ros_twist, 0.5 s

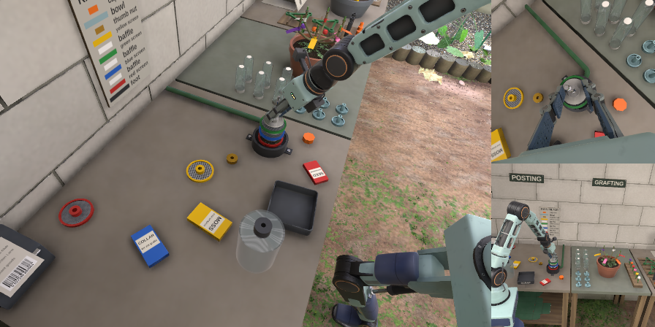R 528 -325 131, 41 -27 -87, -54 -84 0, 40. Base. Camera 468 301 666, 13 -62 -78, -95 -30 8

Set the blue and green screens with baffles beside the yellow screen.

twist: {linear: {x: 0.010, y: -0.006, z: 0.013}, angular: {x: -0.03, y: -0.07, z: 0.00}}
gripper: {position: 0.039}
cmd_vel: {linear: {x: 0.000, y: 0.000}, angular: {z: 0.000}}
